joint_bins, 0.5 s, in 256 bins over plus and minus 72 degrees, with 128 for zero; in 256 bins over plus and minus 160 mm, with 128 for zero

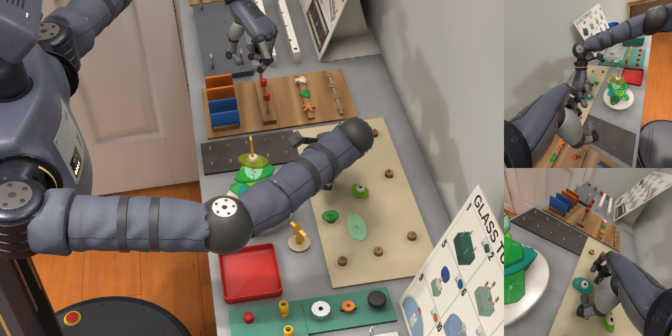R joints 83 8 -87 51 118 -69 -51, 591 49 858, -17 0 -98, 1 100 0, 30, tips 16 16 107, 16 78 108, 6 43 74, -10 41 65, -22 40 58. L joints 89 64 -66 111 110 -72 14, 460 180 1047, -24 -25 -94, -74 67 1, 16, tips 17 -26 107, 18 -68 108, 7 -44 74, -9 -41 66, -21 -39 60. Torso joints 605. Camera 459 -1107 2012, -1 72 -69, 99 -7 -8

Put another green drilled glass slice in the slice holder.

153 151 125 172 131 137 176 80 128 128 128 128 128 128 128 128 128 128 127 129 128 127 130 128 128 129 128 128 127 128 41 128 128 128 128 128 128 128 128 128 128 128 128 128 128 128 126
